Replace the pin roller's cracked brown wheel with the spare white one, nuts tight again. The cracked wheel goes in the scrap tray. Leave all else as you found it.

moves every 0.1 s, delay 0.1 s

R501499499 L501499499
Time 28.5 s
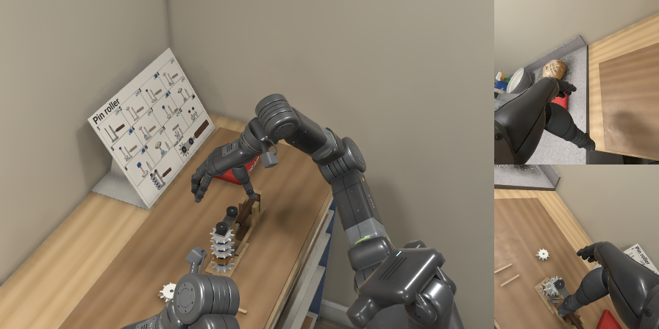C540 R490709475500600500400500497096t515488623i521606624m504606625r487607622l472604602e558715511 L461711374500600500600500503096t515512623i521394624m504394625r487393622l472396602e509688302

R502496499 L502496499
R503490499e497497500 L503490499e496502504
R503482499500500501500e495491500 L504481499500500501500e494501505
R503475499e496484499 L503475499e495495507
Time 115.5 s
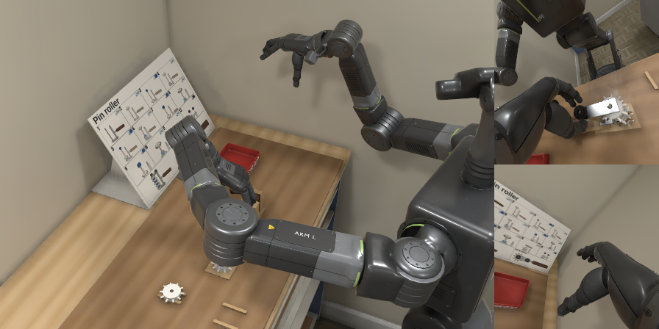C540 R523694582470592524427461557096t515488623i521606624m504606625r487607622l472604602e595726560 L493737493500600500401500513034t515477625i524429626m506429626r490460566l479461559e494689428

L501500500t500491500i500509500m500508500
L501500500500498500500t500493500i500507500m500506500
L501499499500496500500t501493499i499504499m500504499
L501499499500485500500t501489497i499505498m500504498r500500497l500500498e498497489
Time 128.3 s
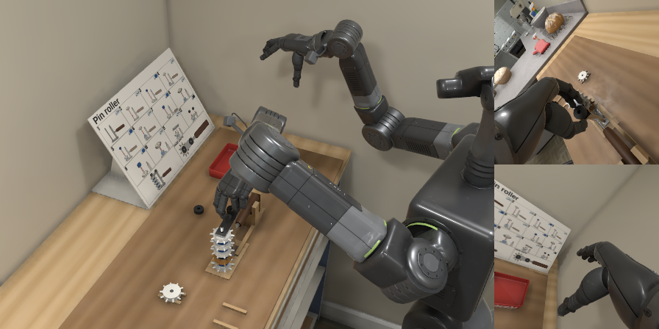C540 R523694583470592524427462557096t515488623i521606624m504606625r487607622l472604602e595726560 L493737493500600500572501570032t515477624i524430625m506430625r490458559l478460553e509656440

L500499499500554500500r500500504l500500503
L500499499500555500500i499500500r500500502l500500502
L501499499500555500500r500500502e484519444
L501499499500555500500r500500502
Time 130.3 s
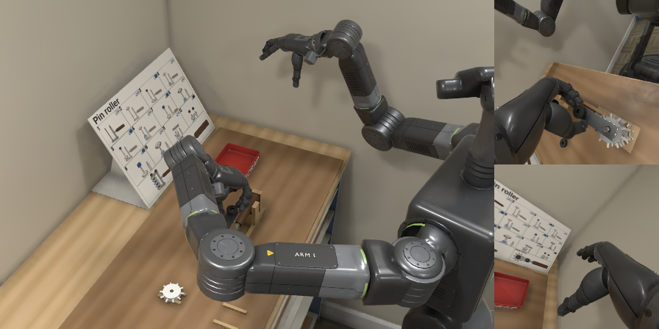C540 R523694582470592524427462557096t515488623i521606624m504606625r487607622l472604602e595726560 L493737493500600501411500454033t515477624i523430625m507429626r490460566l478460560e493689412

L502499500499542501500
L501499499499528501500
hold
hold
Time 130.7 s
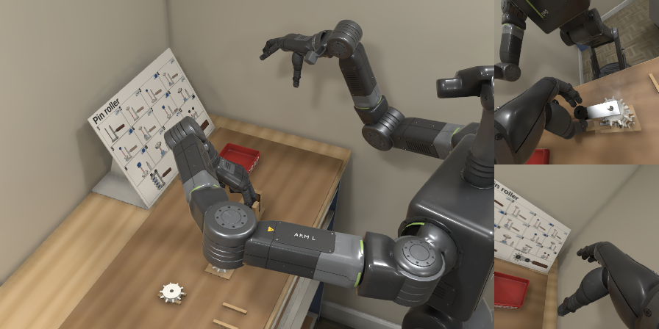C540 R523694583470592524427462557096t515488623i521606624m504606625r487607622l472604602e595726560 L493737493500600501401500511033t515477624i523430625m507429626r490460566l478460560e494689428

hold
hold
hold
hold
L501500501
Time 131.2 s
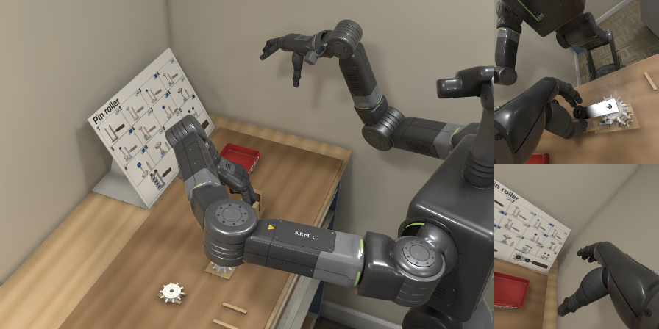C540 R523694583470592524427462557096t515488623i521606624m504606625r487607622l472604602e595726560 L493737493500600500401500513033t515477624i523430625m507429626r490460566l478460560e494689428

hold
hold
hold
Lt500496500i500504500m500505500
L502499498t500490500i500509500m500510500
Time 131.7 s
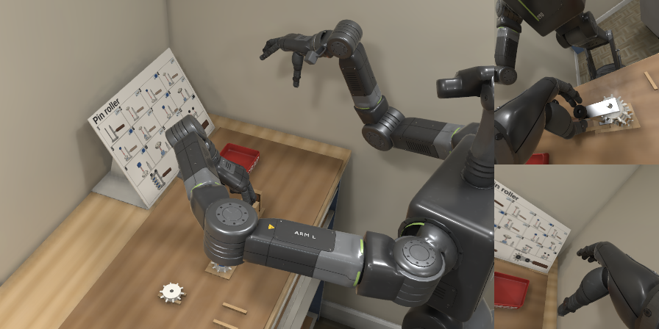C540 R523694583470592524427462557096t515488623i521606624m504606625r487607622l472604602e595726560 L493737493500600500401500513033t515477624i523430625m507429626r490460566l478460560e494690429

L502499498500499500500t500497500i500501500m500502500e500496499
L501498499500496500500t501492498i500503499m500504498r500500499l500500499
L501499500500485500500t501487496i499504498m499505497r500500497l501500497
L501499499500471500500t502484495i499507498m499508497
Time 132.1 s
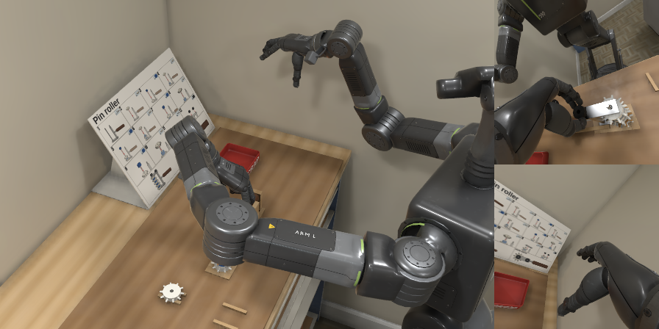C540 R523694583470592524427462557096t515488623i521606624m504606625r487607622l472604602e595726560 L493737493500600500400500509023t515472624i523434625m507434625r490460566l478460559e494688428

L501498499501458500500t501486496r500500497e495500462
L501498499501450500500i499507499r500500497l501500498
L501498499501446500500l500500498e500495449
L501498499501445500500r500500497l500500498
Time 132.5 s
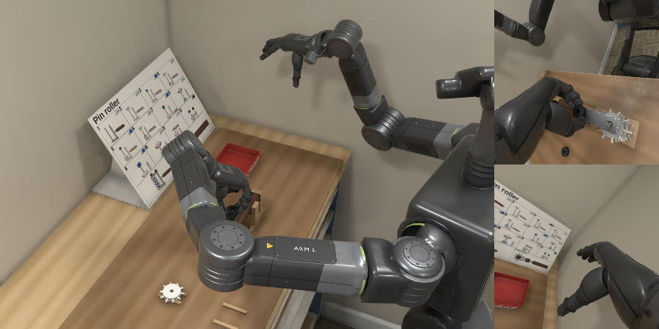C540 R523694582470592524427462557096t515488623i521606624m504606625r487607622l472604602e595726560 L493737493499600499413499450020t514470624i523435625m506436625r490460562l479460556e493689414

L501498500501446500500r500500497l500500498
L501498500501448500500e509481464
L501498500501452500500t503486496i499507498r500499497l500499498
L502498500500457500500
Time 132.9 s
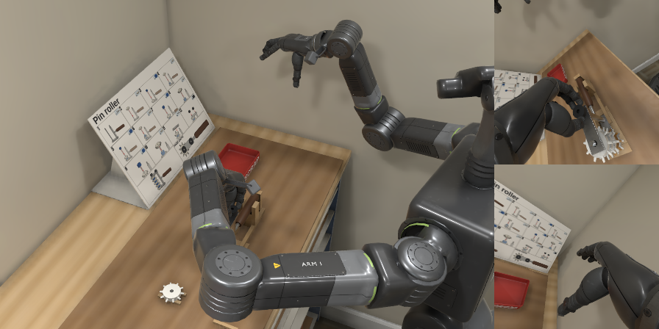C540 R523694582470592524427462557096t515488623i521606624m504606625r487607622l472604602e595726560 L493737493500600500470500405020t514470624i523435625m506436625r490460559l479460554e495684396

L502498500500460500500
L501498500500461501500r500499499l500499498
L501498500500461501500e501492503
L501499500500461500500e497503509
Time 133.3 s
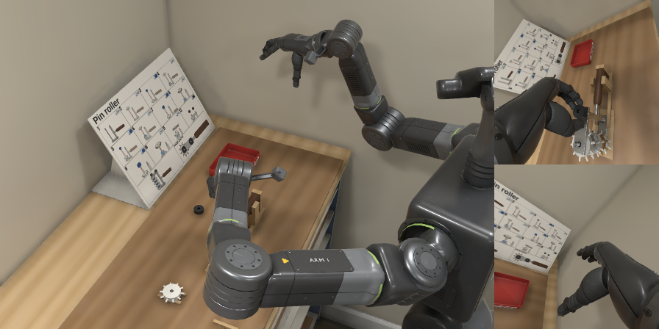C540 R523694582470592524427462557096t515488623i521606624m504606625r487607622l472604602e595726560 L493737493500600500526500403020t514470624i524435625m506436625r490459557l478459552e498676392

L501499500500457500500r499499499
L501498500500453500500
L501498500500449500500
L501498500500447500500e499486548
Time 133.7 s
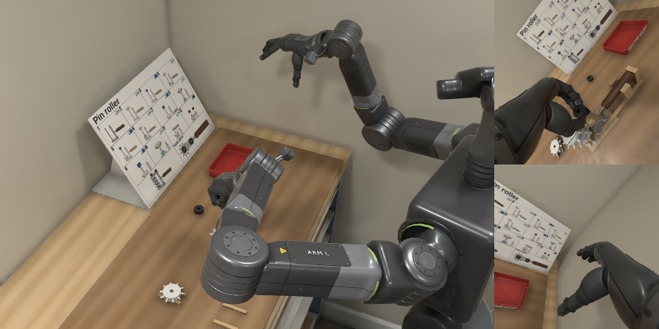C540 R523694582470592524427462557096t515488623i521606624m504606625r487607622l472604602e595726560 L493737493500600500577500436020t515470624i524435625m506436625r490458556l478459551e497675398

L501498500500445501500
L501499500500444501500e504490555
L501499499500444500500
L501498499499445500500e510493549
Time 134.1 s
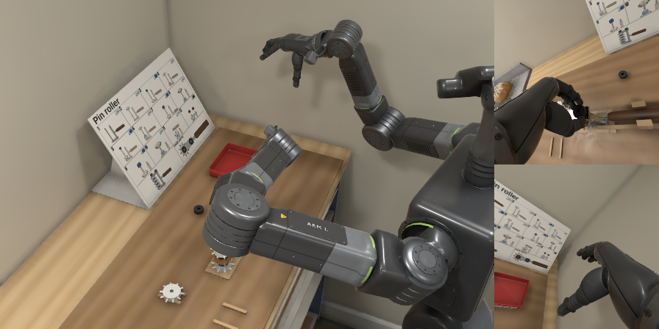C540 R523694583470592524427462557096t515488623i521606624m504606625r487607622l472604602e595726560 L493737493499600501600501508020t514470624i524435625m506436625r490458556l478459551e497671418

L501499499499445499500e516484546
L500498499500445500500e520480543
L500498498500445500500e519485536
L500498498500446500500e514495530
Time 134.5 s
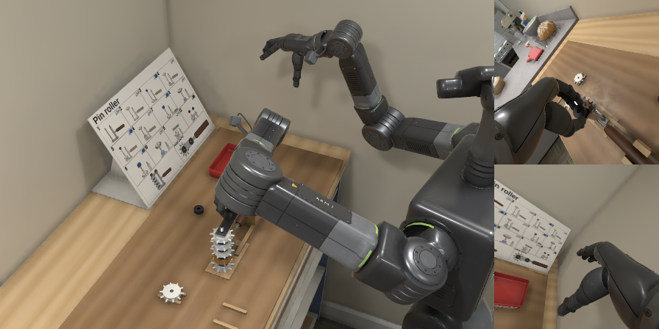C540 R523694583470592524427462557096t515488623i521606624m504606625r487607622l472604602e595726560 L493737493500600500565500576020t515470624i524435625m506436625r490458556l478459551e502666436

L501498498500453500500e511498524
L501499498500461500500e511496519
L500498498500476500500e509494512
Lt502487496i499508497m500505498r500499500
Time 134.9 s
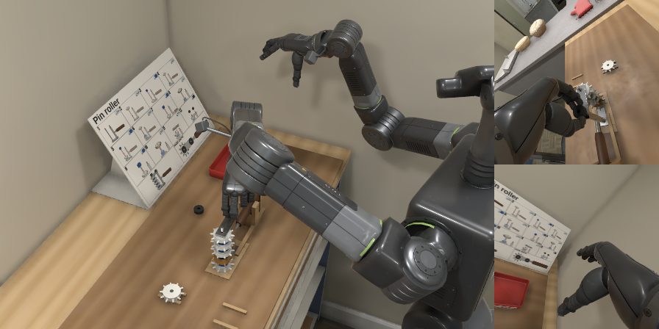C540 R523694583470592524427462557096t515488623i521606624m504606625r487607622l472604602e595726560 L493737493499600499508501600020t514470624i524435625m506436625r490458556l478459551e508663447

hold
hold
hold
L501498499t501492498i499504499m500502499
L501498499500501500500t500499500i500501500m500501500
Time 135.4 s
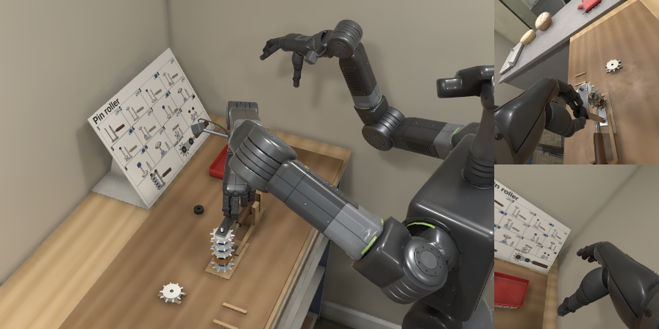C540 R523694583470592524427462557096t515488623i521606624m504606625r487607622l472604602e595726560 L493737493500600500505500600020t514471624i524436625m506436625r490457556l478459551e509662448

Lt500501500i500499500m500499500
L501498499500504500500t500502500i500498500m500498500
L501499499501515500500t500502500i500498500m500497500
L501499499501529500500t500502500i500497500m500497500
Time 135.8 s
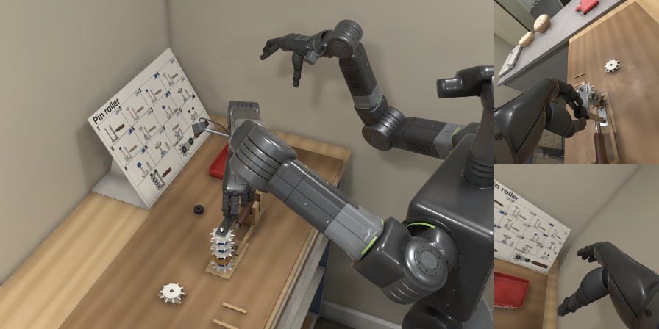C540 R523694583470592524427462557096t515488623i521606624m504606625r487607622l472604602e595726560 L493737493500600500510501600024t514473624i524434625m506435625r490457556l478459551e509662448

L501499499500541500500t500503500i500497500m500497500e502486488
L501499499500550500500i500498500m500497500r500501502l500501501
L500499499500554500500m500497500r500500503
L501499499500556500500t501501500i500499500r500501504l501502505
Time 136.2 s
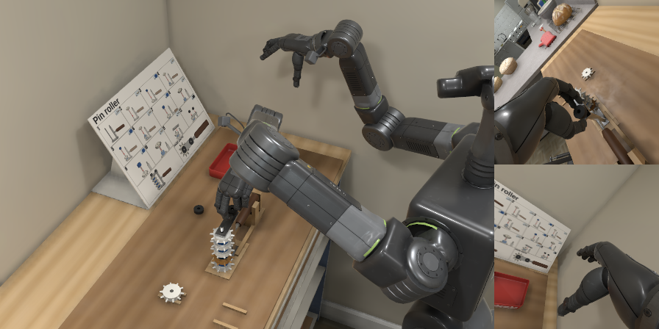C540 R523694583470592524427462557096t515488623i521606624m504606625r487607622l472604602e595726560 L493737493500600500564500577030t514476624i524431625m506431625r490458557l478459551e509657443

L501499499500555500500t501501500l501501504e487501460
L501499499500555500500i500498500r500503504l501501506
L500499499500554500500r500502504
L501499499500554500500l500500504e485517445
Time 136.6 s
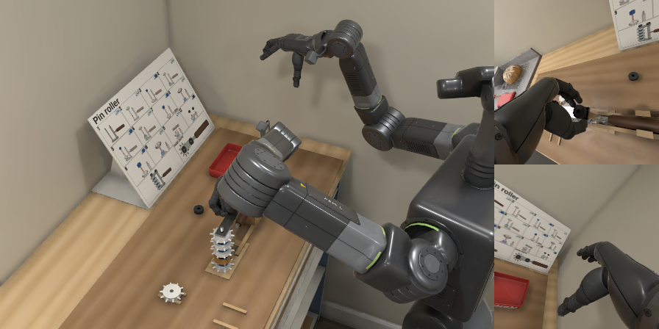C540 R523694583470592524427462557096t515488623i521606624m504606625r487607622l472604602e595726560 L493737493500600500600500508032t515477624i524430625m506429625r490460562l479461557e505656427

L501499499501554500500m501500500r500500502l500500502
L500499499501553500500r500500502
L500499499501550500500
L500499499500546500500e499515465
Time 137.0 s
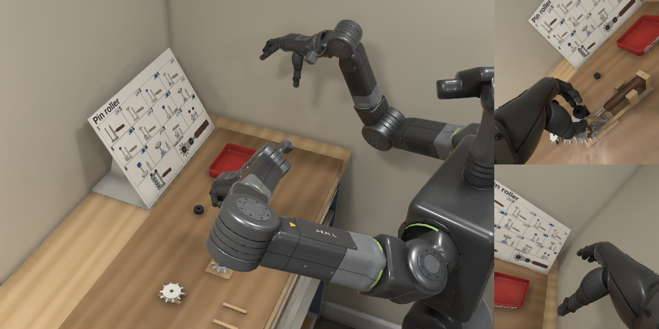C540 R523694582470592524427462557096t515488623i521606624m504606625r487607622l472604602e595726560 L493737493500600499578500437033t515477624i524429625m507430625r490460565l478461559e500664405

L500499499500543500500
L500499500501540500500
L500499501501538499500e494527488
L500499500500538499500e491536493
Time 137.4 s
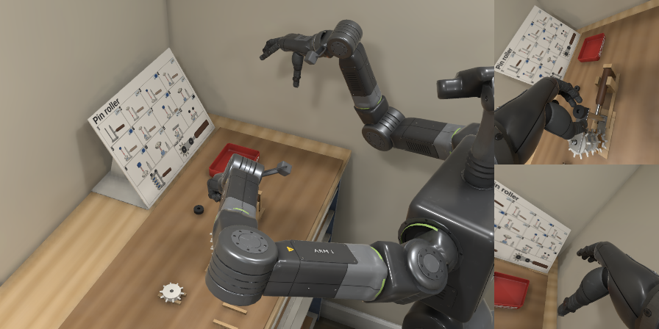C540 R523694582470592524427462557096t515488623i521606624m504606625r487607622l472604602e595726560 L493737493499600500529500404033t515477624i524429625m507430625r490460565l478461559e500670393

L500500499500540500500
L500500499500541500500
L501499500500545500500
L502498500500549500500
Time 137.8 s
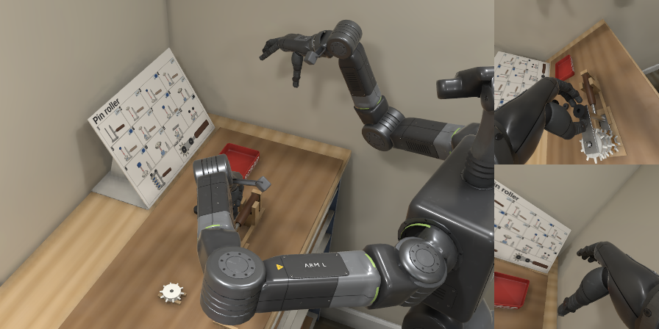C540 R523694582470592524427462557096t515488623i521606624m504606625r487607622l472604602e595726560 L493737492500600500473499404033t515477624i524429625m507430625r490460565l478461559e496682393

L502499501500553500500
L502499501500554500500e494509547
L502499501500556500500
L501499500500555501500e501501553
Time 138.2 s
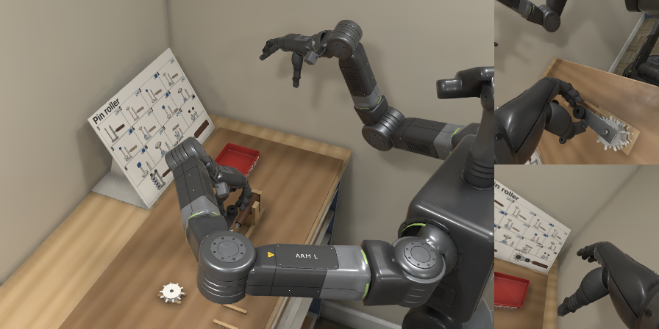C540 R523694582470592524427462557096t515488623i521606624m504606625r487607622l472604602e595726560 L493737493500600500415500447033t515477624i524429625m507430625r490460565l478461559e493688407

L501499500499549501500
L501499500499541501500
L501499499499526501500
L501499499499512501500
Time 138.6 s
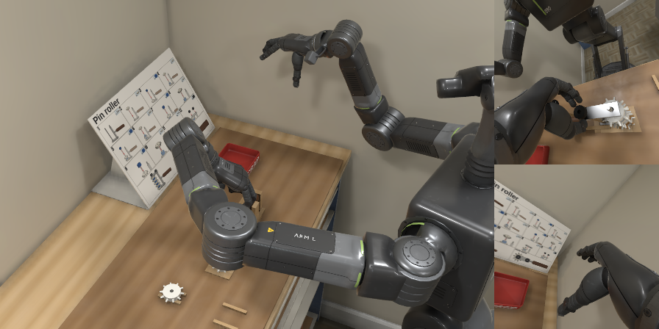C540 R523694583470592524427462557096t515488623i521606624m504606625r487607622l472604602e595726560 L493737493500600501400500509033t515477624i524429625m507430625r490460565l478461559e494689426

hold
hold
hold
L501500500500499500500t500496500i500503500m500504500
L501500500500498500500t500491500i500509500m500510500
